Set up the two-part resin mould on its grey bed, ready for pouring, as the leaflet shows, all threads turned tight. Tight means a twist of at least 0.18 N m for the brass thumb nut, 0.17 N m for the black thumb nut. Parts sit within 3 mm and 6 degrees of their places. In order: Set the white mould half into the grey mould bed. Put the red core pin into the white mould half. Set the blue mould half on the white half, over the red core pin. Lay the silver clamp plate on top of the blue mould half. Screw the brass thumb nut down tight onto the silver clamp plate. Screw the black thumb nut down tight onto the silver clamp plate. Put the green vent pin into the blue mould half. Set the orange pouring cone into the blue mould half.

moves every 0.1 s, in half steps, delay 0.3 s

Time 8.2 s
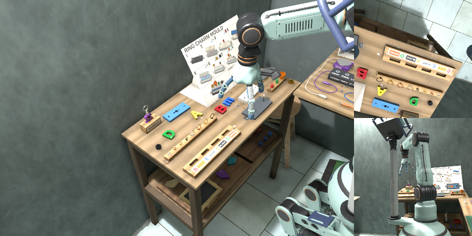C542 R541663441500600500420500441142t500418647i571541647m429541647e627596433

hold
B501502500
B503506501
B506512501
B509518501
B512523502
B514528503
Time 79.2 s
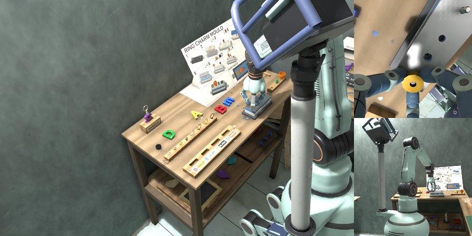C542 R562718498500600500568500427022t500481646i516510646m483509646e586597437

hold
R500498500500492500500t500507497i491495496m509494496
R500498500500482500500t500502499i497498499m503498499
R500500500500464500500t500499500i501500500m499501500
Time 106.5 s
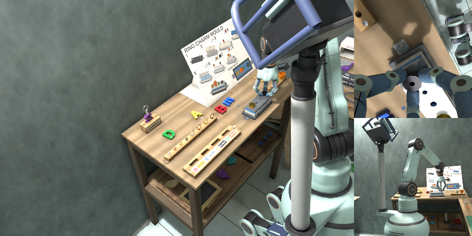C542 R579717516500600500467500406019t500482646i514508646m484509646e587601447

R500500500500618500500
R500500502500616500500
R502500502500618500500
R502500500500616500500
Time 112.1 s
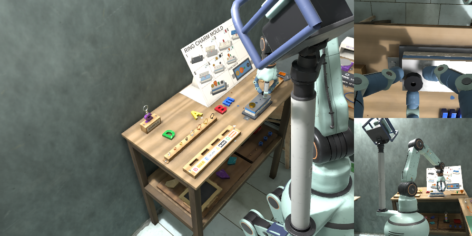C542 R579717516500600500409500458029t500478646i520511646m481511646e587601447

R500500500500394500500
R500500500500434500500
hold
hold
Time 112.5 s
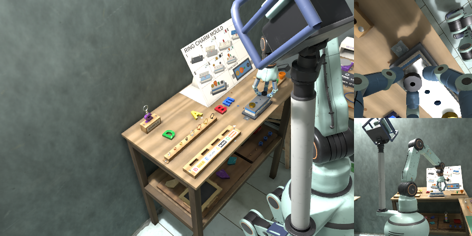C542 R579717516500600500472500404029t500478646i520511646m481511646e588601447

hold
R500500500500502500500t500504500i496498500m504498500
R500500500500506500500
R500500500500514500500t500504500m504498500
R500500500500526500500i496498500m500501500
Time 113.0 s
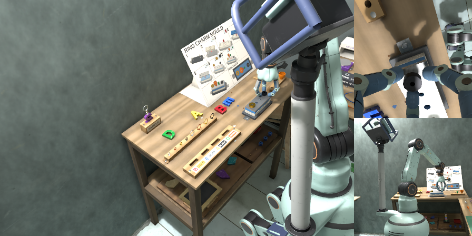C542 R579717516500600500491500400029t500478646i520511646m481511646e588601447

R500500500500546500500t500502499i497499499m504497498
R500500500500566500500t500506497i492496496m509494495
R500500500500588500500t500509496i489494494m513491493
R500500500500606500500t500506497i492496495m509493495
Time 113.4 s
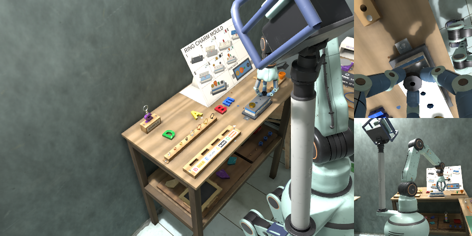C542 R579717516500600500480500402023t500481647i517509647m483510647e588601447

R500500500500612500500t500507497i491496495m510493495
R500500500500612500500t500508497i490495495m511492494
R500500500500610500500t500509496i488495494m512491493
R502498500500612500500
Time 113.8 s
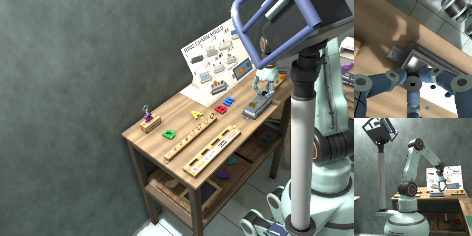C542 R579717516500600500426500433020t500482646i515508646m484510646e587601447

R502498500500612500500
R500500500500614500500i488494494m512490493
R500500500500612502500
R502498500500610502500
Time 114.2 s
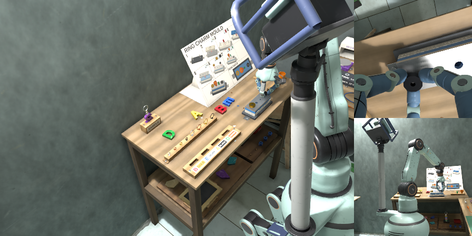C542 R579717516500600500401500511019t500483646i515508645m485510646e587601447

R502498500500612500500
R502500500500612500500
R502500500500612500500
R502498500500614500500
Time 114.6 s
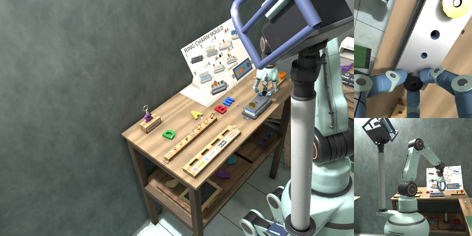C542 R579717516500600500443500582019t500483645i515508646m485510646e587601447

R502500500500612500500
R502500498500612502500
R502498498500614502500
R502500500500612500500
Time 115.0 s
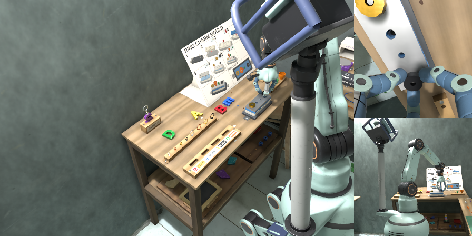C542 R579717516500600500523500597019t500482646i516508646m485509646e587601448

R502500500500610500500i487496494m510490494
R502498498500612500500
R500500498500612500500
R500500498500612500500
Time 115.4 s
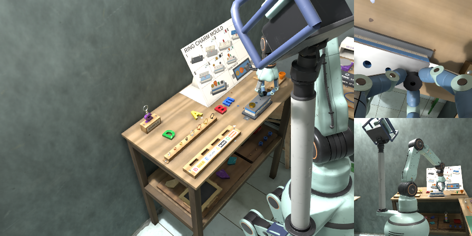C542 R579718516500600500588500547019t500482646i516508646m485509646e587601448

R500498498500614500500
R500500500500612500500
R500500500500612500500
R500498500500604500500
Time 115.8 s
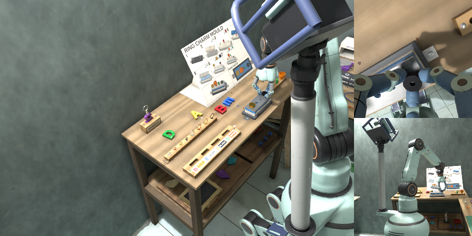C542 R579717516500600500594500465019t500482646i515508646m485508646e588601447

R500500500500566500500
R500500500500524500500
Rt500508497i491496496m510493495
Rt500506498i493497497m508494496
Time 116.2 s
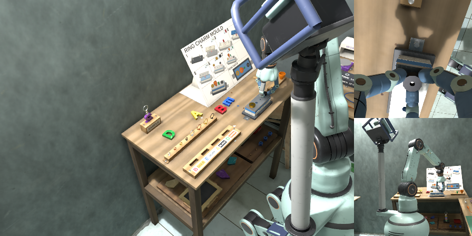C542 R579717516500600500538500407019t500482646i515508646m484508646e587601447

R500498500500498500500t500505498i495498498m506496497
R500500500500492500500t500502499i498499499m502498499
R500500500500484500500t500499500i501500500m499500500
R500500500500464500500t500497500i502501500m498501500
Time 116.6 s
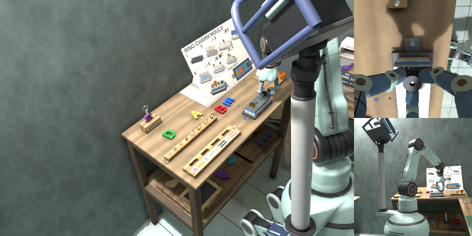C542 R579718516500600500528500404020t500482646i515509646m484508646e587601447

R500500500500440500500
R500500500500414500500
R500500500500398500500
R500500500500388500500i501501500m499501500
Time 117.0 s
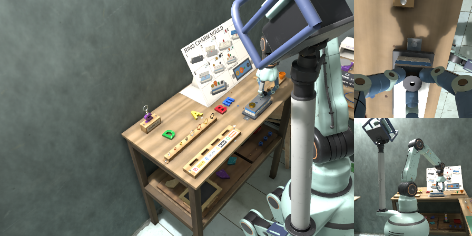C542 R579717516500600500541500409023t500480646i516509646m482508647e588601447

R500500500500386500500i502501500m499502500
R500500500500386500500
R500500500500386500500t500499500
R500500500500386500500
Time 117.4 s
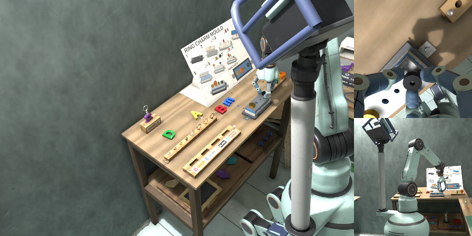C542 R579717516500600500591500460026t500479646i517510646m481509646e588601448

R500500500500386500500i501501500
R500500500500386500500
R500500500500386500500i501500501
R500500500500386500500
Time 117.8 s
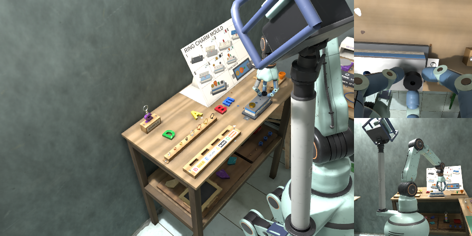C542 R579717516500600500590500543028t500478646i519511646m481511647e587601448

R500500500500386500500
R500500500500386500500
R500500500500386500500
R500500500500386498500
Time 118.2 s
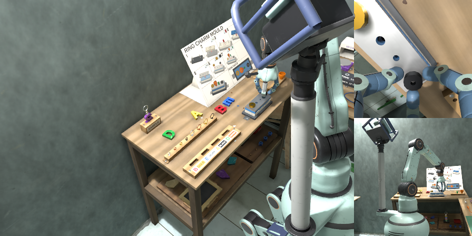C542 R579717516500600500526500596029t500478646i520511647m481511647e587601448

R500500500500386498500
R500500498500386500500
R500500500500384500500
R500500500500388500500
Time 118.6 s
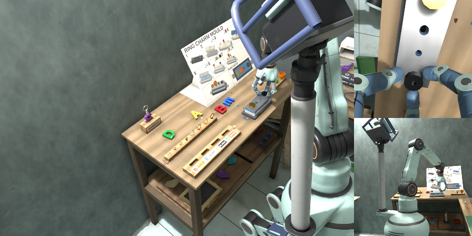C542 R579717516500600500443500582029t500478646i520511647m481511647e587601448

R500500500500386500500
R500500500500386500500
R500500500500386498500
R500500500500386498500
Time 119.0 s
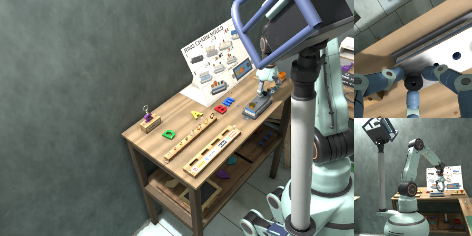C542 R579717516500600500401500511029t500478646i520511647m481511647e587601448

R500500500500384500500
R500500500500384500500
R500500500500396500500
R500500500500436500500
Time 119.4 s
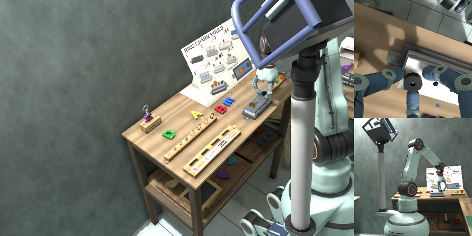C542 R579717516501600500426500433029t500478646i520511647m481511647e587601447

R500500500500476500500
hold
hold
R500500500500504500500t500504501i495497500m504498500
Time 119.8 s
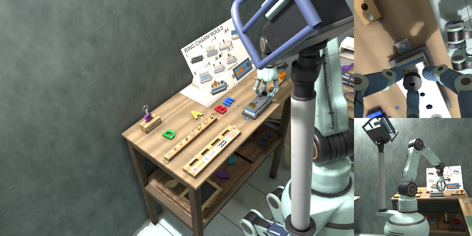C542 R579717516500600500488500401029t500478646i520511647m481511647e587601447

R500500500500508500500
R500500500500514500500t500504500i495497499m504498500
R500500500500524500500t500501499i498499499m501499499
R500500500500546500500t500504498i494497497m505497497
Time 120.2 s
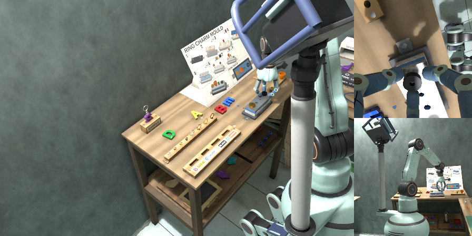C542 R579717516500600500490500401028t500478646i519511647m481511647e587601447

R500500500500568500500t500508496i490495495m509494495
R500500500500588500500t500510496i487494494m512492494
R500500500500604500500
R500500500500612500500t500510496i488494494m512491494
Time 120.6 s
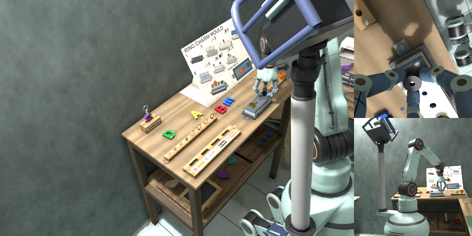C542 R579717516500600500469500405022t500481646i516508647m483510646e587601447

R500500500500614500500i487494493m512491493
R500500500500614500500
R500500500500610500500
R502500500500612500500
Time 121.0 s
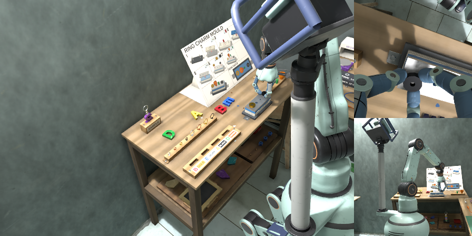C542 R579718516500600500413500450019t500482646i515508646m484510646e587601448

R502500500500612500500
R502500500500612500500
R502500500500612500500
R502500500500612500500
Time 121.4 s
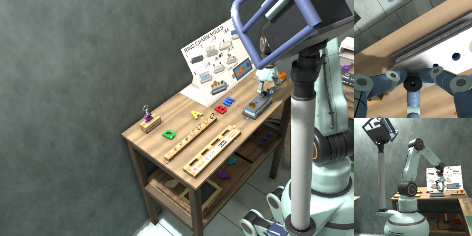C542 R579718516500600500405500532019t500483646i515508646m484510646e587601448

R502500500500614500500
R502500500502614500500
R502500500502612500500
R502500500500612502500
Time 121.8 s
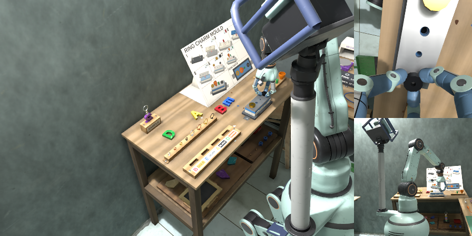C542 R579718516500600499461501592019t500483646i515508646m485510646e587601448

R502500500500612502500
R502500500500610500500
R502500498500610500500i486494493m511490494
R502500498500612500500
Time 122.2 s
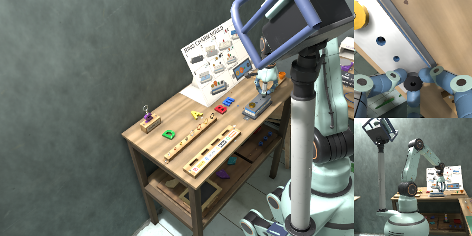C542 R579718516500600500544500590019t500483646i515508646m485510646e587601448

R502500498500614500500
R502500498500614500500
R502500498500612500500
R502500498500610500500
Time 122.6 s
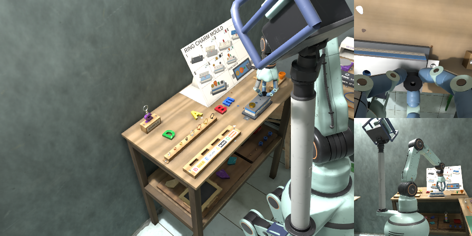C542 R579718516500600500596500528019t500482646i515508646m485509646e587601448

R500500498500610500500
R500500498500612500500
R500500498500604500500
R500500500500566500500
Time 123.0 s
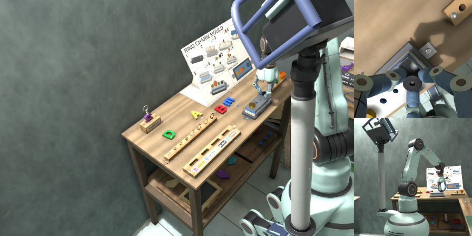C542 R579718516500600500584500446019t500482646i515508646m485509646e587601448

hold
R500500500500504500500
hold
R500500500500498500500t500508496i490496495m509493495
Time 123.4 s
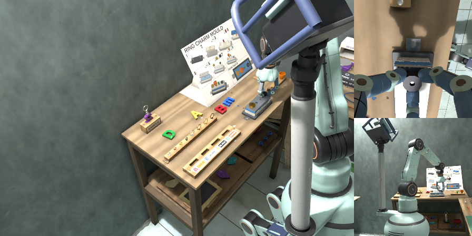C542 R579718516500600500530500405019t500482646i515508646m484509646e587601448

R500500500500492500500t500503499i497499499m503498499
R500500500500484500500t500499500i501500500m499501500
R500500500500464500500t500497500i503501500m497502500
R500500500500440500500t500497500i503501500
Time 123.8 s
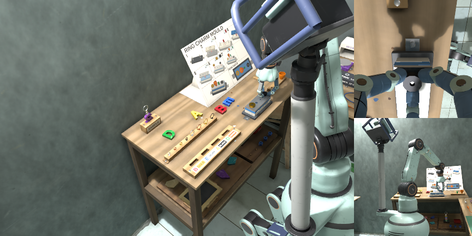C542 R579718516500600500530500404020t500482646i515508646m484509646e587601448

R500500500500416500500
R500500500500398500500
R500500500500388500500t500499500i502501500
R500500500500386500500
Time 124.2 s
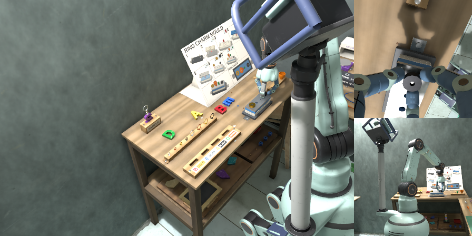C542 R579718516500600500560500420026t500479647i517509646m481510646e587601447

R500500500500384500500i501501500
R500500500500386500500i501501500
R500500500500386498500
R500500500500386498500m499501500
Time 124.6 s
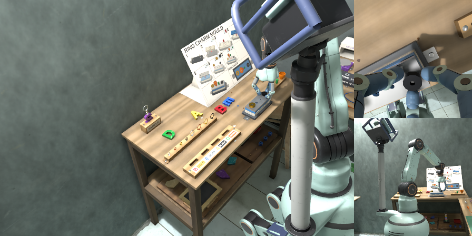C542 R579718516500600500600501491028t500478647i519510646m481511646e587601448

R500500500500388500500
R500500500500386500500
R500500500500384500500
R500500500500386500500
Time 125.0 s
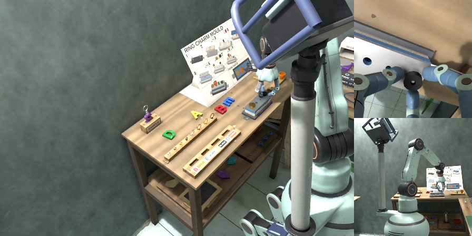C542 R579718516500600500572500570029t500478647i520511646m481511646e587601448

R500500500500388500500
R500500500500386498500
R500500500500386498500
R500500500498384500500
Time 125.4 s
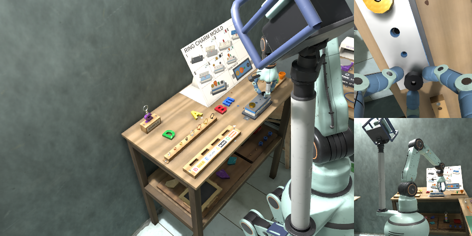C542 R579718516500600500494500600030t500478647i520511646m480511646e587601448

R500500500498386500500
R500500500500388500500
R500500500500386500500
R500500500500384500500
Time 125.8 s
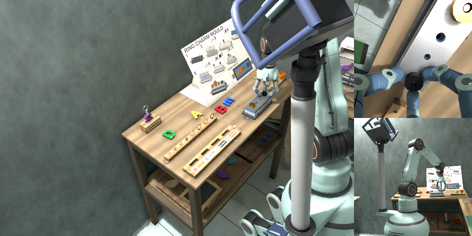C542 R579718516500600500420500560030t500478647i520511646m480511646e587601448

R500500500500386498500
R500500500500386498500
R500500500500386500500
R500500500500386500500
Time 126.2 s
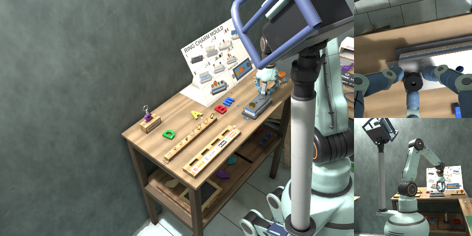C542 R579718516500600500402500479030t500478647i520511646m480511646e587601448

R500500500500386500500
R500500500500394500500
R500500500500434500500
hold
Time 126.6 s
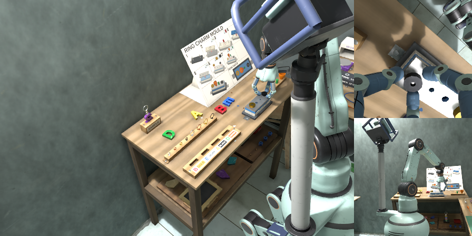C542 R579718516500600500452500412030t500478647i520511646m480511646e587601448

hold
hold
R500500500500502500500t500505500i496498500m504498500
R500500500500506500500
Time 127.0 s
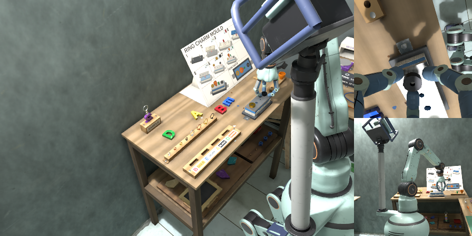C542 R579718516500600500491500400030t500478647i520511646m480511646e587601448

R500500500500514500500t500505500i496498500
R500500500500526500500t500501500i496498500m504498500
R500500498500546500500t500503499i497499499m503498499
R500500498500568500500t500507497i492496496m508495496
R500500500500588500500t500512494i488494493m512492493
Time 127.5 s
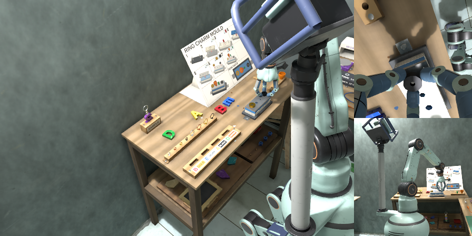C542 R579718516500600500485500401023t500481647i517509646m483510647e587601448

R500500500500602500500i488494493m512491493
R500500500500610500500
R500500500500612500500
R500500500500614500500
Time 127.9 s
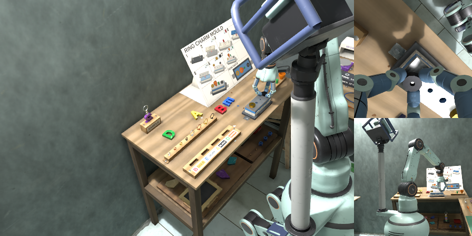C542 R579718516500600500441500420020t500482647i515508646m484510646e587601448

R500498500500612500500
R500498500500612500500
R502500500500610500500
R502500500500610500500
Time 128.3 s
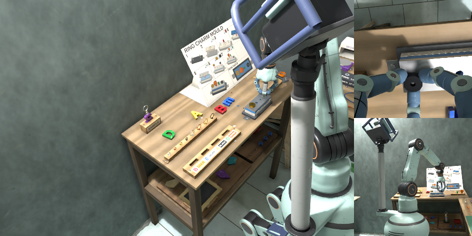C542 R579718516500600500400500490019t500483646i515509646m485510646e587601448

R502498500500612500500
R502498500502612500500i488493494m510490494
R502500500502612500500
R502500500500612502500
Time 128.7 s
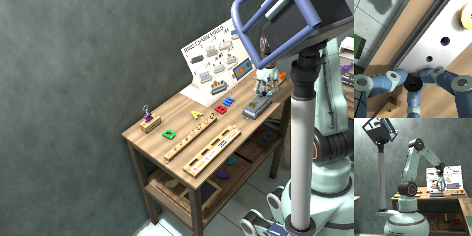C542 R579718516500600499426501568019t500483646i515509646m485510646e587601448

R502498500500612502500
R502498500500612500500
R502500500500612500500
R502500500500610500500
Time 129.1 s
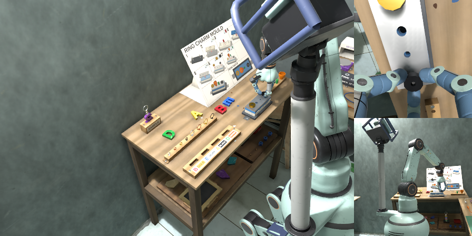C542 R579718516500600500502500600019t500483646i516509646m485510646e587601448

R502498500500612500500
R502498500500612500500
R502500498500612500500
R502500498500614500500
